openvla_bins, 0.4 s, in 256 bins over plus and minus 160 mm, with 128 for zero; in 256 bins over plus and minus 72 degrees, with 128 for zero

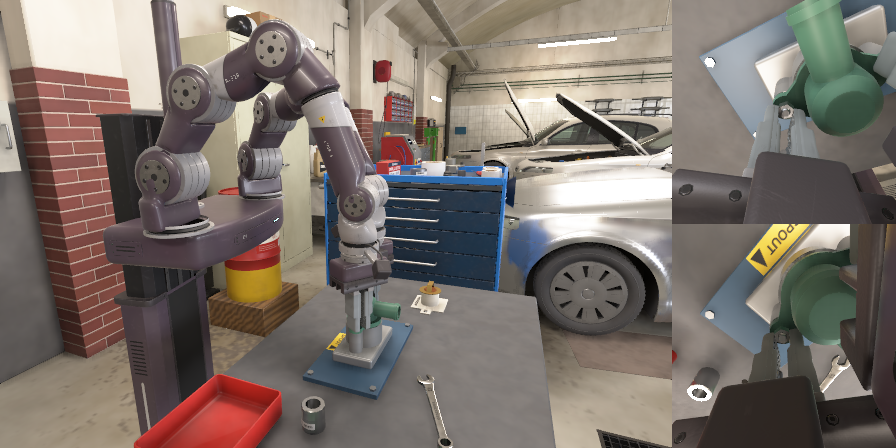R 42 179 715, 1 97 24, 85 -13 51, 12. L 68 155 814, 2 97 24, -85 14 -51, 12. Base. Camera 433, -2 -97 -23

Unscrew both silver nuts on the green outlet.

128 128 128 127 124 127 73 128 128 128 128 125 127 73 128 128 128
